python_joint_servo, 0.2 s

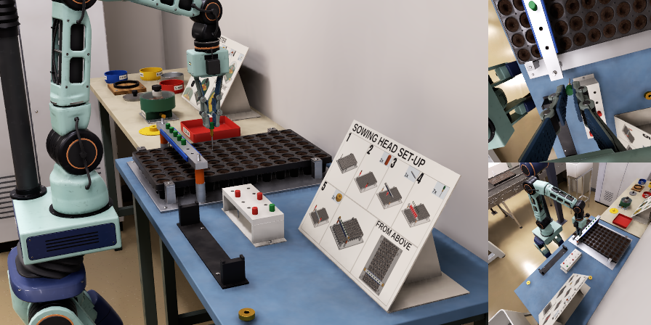R joints -10 1 6 109 -1 70 -74, 395 104 1116, 0 -1 -100, 100 1 0, 13. Torso joints 349. Base. Camera -147 -1669 1656, 31 89 -34, 94 -35 -4
arm.servo_j([-0.183, 0.014, 0.102, 1.904, -0.010, 1.224, -1.294])
arm.gripper.move(0.013)
torso.move(0.349)
base.move(0.000, 0.000, 0.000)

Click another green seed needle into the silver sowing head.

arm.servo_j([-0.249, 0.020, 0.165, 1.872, -0.004, 1.252, -1.166])
arm.gripper.move(0.000)
